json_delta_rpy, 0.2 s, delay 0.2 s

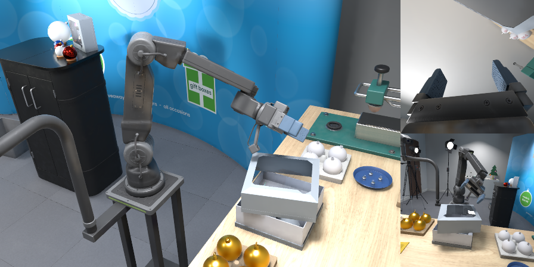R 453 140 252, 97 -12 -21, -4 79 -61, 94. Camera 712 -748 790, -47 72 -51, 86 51 -6

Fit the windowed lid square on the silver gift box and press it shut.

{"arm": {"position": {"x": 3.0, "y": 14.6, "z": -4.7}, "rotation": {"roll": -4.8, "pitch": 0.8, "yaw": -6.6}}}
